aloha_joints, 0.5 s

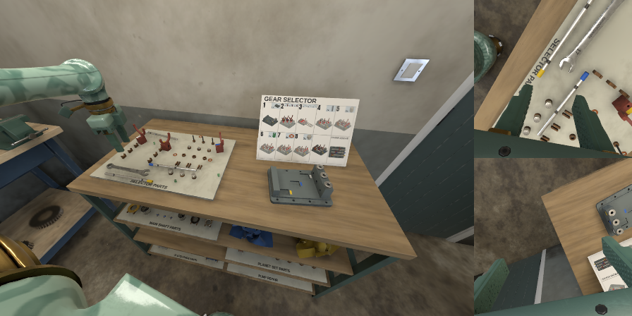R joints 141 32 -119 44 -128 156 122, 516 -367 482, 0 0 -100, 0 100 0, 110. L joints -18 107 15 86 137 -99 -29, 407 565 199, -1 -1 -100, 86 51 -1, 48. Torso joints 363. Base. Camera 136 31 527, 70 27 -66, 36 -93 0
[-0.322, 1.867, 0.267, 1.493, 2.388, -1.721, -0.502, 0.43, 2.467, 0.552, -2.072, 0.769, -2.238, 2.720, 2.135, 1.00, 0.363, 0.000, 0.000, 0.000]

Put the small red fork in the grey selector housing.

[-0.726, 1.927, 0.459, 1.258, 2.376, -1.509, -1.130, 0.43, 2.467, 0.556, -2.069, 0.775, -2.240, 2.717, 2.141, 1.00, 0.363, 0.000, 0.000, 0.000]
